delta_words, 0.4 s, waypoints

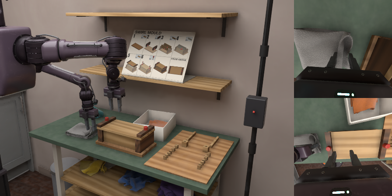R -175 521 1457, 3 100 6, 88 0 -48, 43. L -339 680 1551, 8 100 -4, 89 -9 -44, 36. Base. Camera 1588, 0 30 95, 100 0 0

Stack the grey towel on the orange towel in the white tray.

R right 0 L right 10 up 13 near 5 tipnear 1 tipright 2 B500500500
